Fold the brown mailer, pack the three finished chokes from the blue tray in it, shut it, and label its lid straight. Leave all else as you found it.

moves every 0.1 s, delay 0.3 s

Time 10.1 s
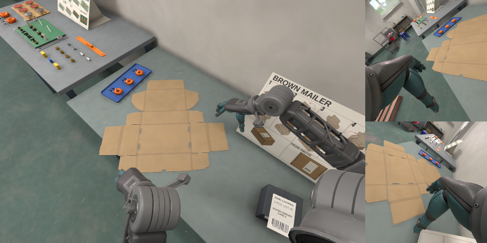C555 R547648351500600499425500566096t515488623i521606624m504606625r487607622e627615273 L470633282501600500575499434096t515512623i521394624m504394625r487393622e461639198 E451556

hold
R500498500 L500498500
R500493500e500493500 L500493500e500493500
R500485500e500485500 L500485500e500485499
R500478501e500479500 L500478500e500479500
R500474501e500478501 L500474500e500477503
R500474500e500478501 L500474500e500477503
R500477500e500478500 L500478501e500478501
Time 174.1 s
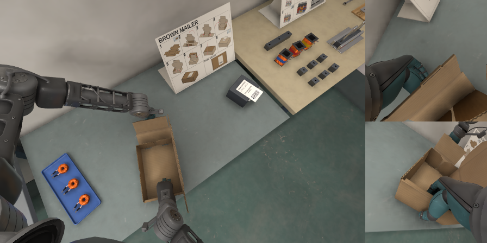C568 R479708248500600495480505598036t515520624i521571625m504570625r488566622e552643167 L460703321503588453507453412059t516491624i521417626m504417625r488417622e394589304 E526569

Rt501501500 L503465496498497500500t500504499
Ri501500500 L503464491500498500500t500502500
Rt500501500i500501500 L504467481505499501500t499500500e489487496
Rt500503500i501500500 L506474473508500501500t499499500
Rt500505500i500498500m500499500 L507482470510500501500t500498500
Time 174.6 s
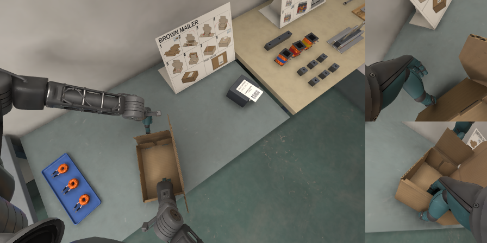C568 R479708248500600495480505598038t515518624i521570625m504571625r488566622e552643167 L461688317505590457510457410066t515497624i521416626m504416625r488415622e386583301 E526569

Rt501507500 L507495468511500502500t500498500
L507504469511500502500t500498500
L506511473509500501500t500498500
Rt500503500i500499500 L504514479506500500500
Rt500501500m500501500 L502511488
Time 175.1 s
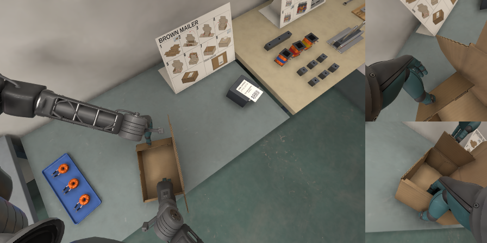C568 R479709248500600495480505598036t515519624i521571625m504570625r488566622e552643167 L465682301502597476511476404061t515492624i521416626m504416625r488415622e386585301 E526569

Ri500500499 Lt501501501
Rt501500500
Ri500501500 Lt501502501
Rt501504500i500499501 L500501500
Rt500507499i500497500m500499500 L500508497502500500500e507505502
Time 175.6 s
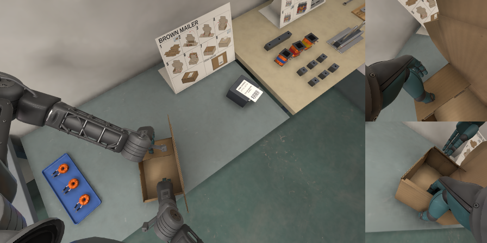C568 R479709248500600495479505598037t515518624i521570624m504571625r488566622e552643167 L466686297503598479511479403059t515490624i521416626m504416625r488415622e389590301 E526569

L501516495504500501500e512511503
L501520496e511512502
L500519499e508510500
Rt500503500i500499500 L499512501
Ri500500501 Lt500501499
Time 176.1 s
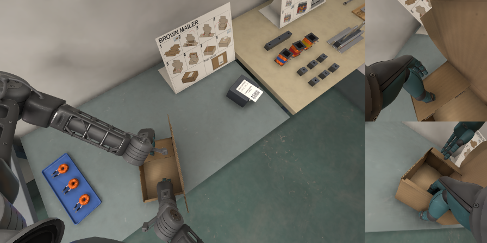C568 R479709248500600495479505598035t515520624i521569625m504570625r488566622e552643167 L466691295502598482511482402060t515491625i521416626m504416625r488415622e392593302 E526569

Rt500502500i500501500
Rt500502500m500501500
Rt500501500i500502500 Lt499500500
L499502500501500500500t499494500i500504499m500505500r500505500
Rt500502500 L499506500502500500500
